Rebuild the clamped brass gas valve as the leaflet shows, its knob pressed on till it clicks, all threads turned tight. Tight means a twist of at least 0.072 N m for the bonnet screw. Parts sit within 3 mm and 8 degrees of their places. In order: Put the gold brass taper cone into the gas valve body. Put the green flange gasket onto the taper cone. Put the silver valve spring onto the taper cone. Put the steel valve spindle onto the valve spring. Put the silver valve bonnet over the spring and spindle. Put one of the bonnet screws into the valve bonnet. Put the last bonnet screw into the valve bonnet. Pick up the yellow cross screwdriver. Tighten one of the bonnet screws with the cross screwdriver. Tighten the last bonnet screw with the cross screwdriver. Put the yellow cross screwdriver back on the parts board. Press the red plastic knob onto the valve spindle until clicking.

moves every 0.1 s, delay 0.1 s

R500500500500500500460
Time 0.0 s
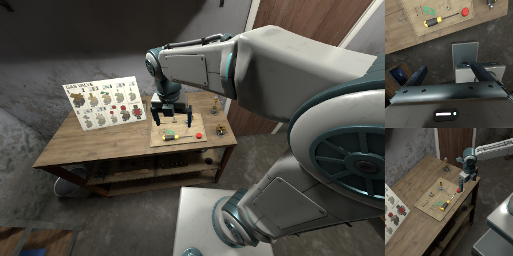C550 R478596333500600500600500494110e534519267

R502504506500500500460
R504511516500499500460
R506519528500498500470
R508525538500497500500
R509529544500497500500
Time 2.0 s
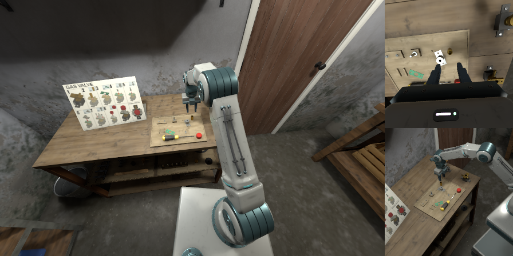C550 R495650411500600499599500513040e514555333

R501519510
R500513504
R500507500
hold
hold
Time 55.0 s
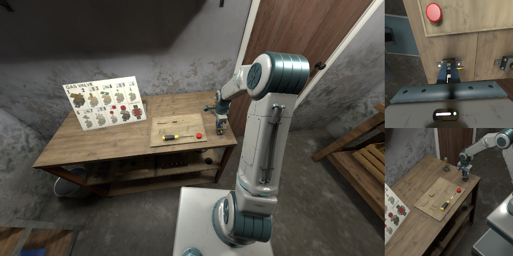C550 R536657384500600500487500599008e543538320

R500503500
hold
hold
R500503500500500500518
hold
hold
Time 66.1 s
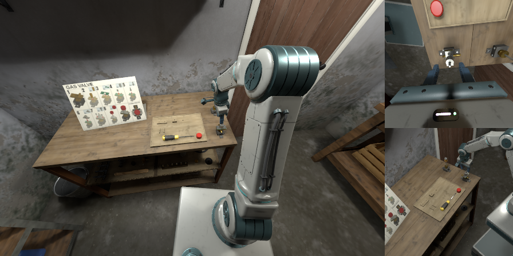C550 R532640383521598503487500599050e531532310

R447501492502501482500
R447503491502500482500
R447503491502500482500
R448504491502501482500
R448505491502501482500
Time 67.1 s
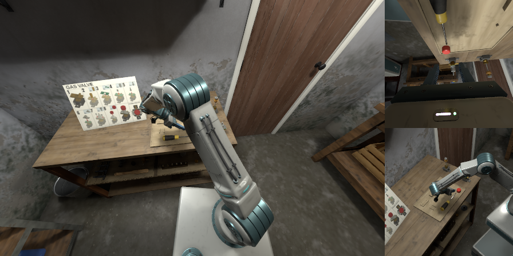C550 R480645373574567508489500599050e484557318

R457522492502500483500
R467526494502500485500
R476525495501500488500
R487519497501500493500
R495512499
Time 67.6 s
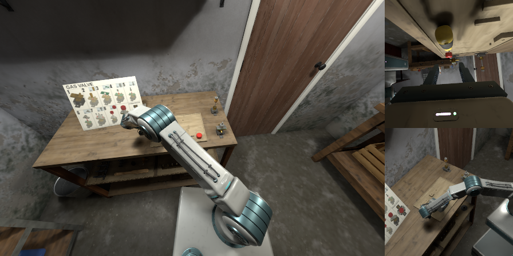C550 R462656370589545509489500599050e467581319

R500505500500500499500
hold
hold
hold
hold
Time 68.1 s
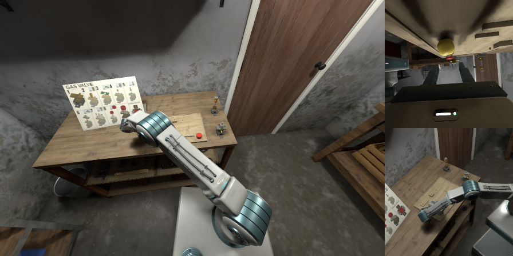C550 R462658370589544509489500599050e466583319

hold
R501504501500499500500
R503508501
R504514501500498500500
R503518501
R502520500
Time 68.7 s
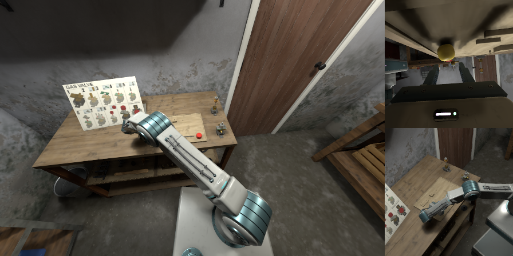C550 R463663370589544511487500599050e466585320

R500518500
R500513500
R500509500
R500505500
hold
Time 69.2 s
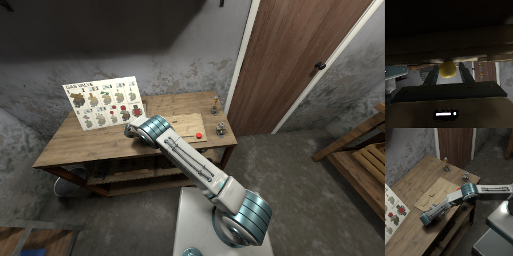C550 R463669370589544511487500599050e465589320

hold
R501500500500500500460
R501500500500500500460
R501500500500500500467
R500499500
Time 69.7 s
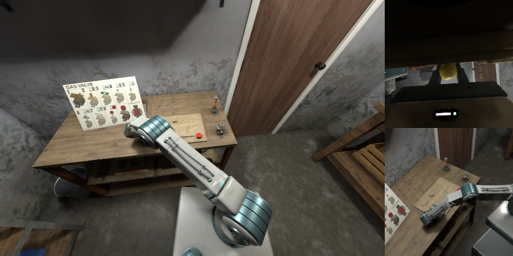C550 R463669370589544511487500599033e465589320

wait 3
R501492500500500501500
R501484500500500504500
R501475500499500509500
R502470501499500513500
R503467502498500516500
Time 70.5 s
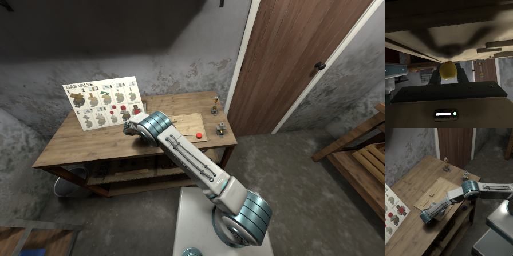C550 R463662370585551511487500599033e470577320

R505467502498500518500
R507468502497500519500
R508469502497500520500
R509470502497500520500
R511472502497500520500
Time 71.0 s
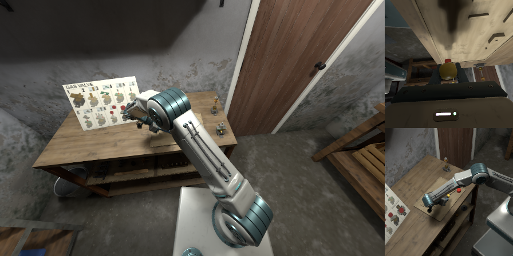C550 R466647371565576509487500599033e487554317

R513474503497500520500
R514477503498500520500
R515479503498500520500
R517482503497500520500
R518484504497500520500
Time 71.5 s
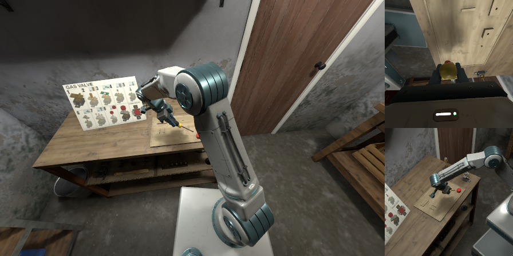C550 R471636373538592505487500599033e503541313

R519487504497500520500
R520490503497500520500
R521493503497500520500
R522496504498500520500
R522498504498500520500
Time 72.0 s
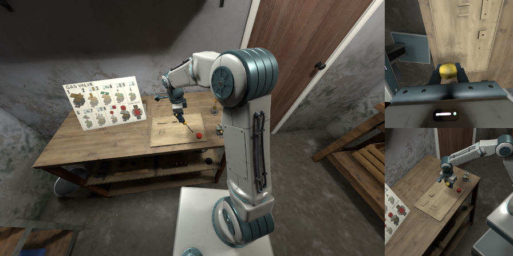C550 R482629375500600500487500599033e525531307

R523501504497500519500
R523503504497500519500
R520505504497500517500
R517507503498500514500
R510509501499500509500
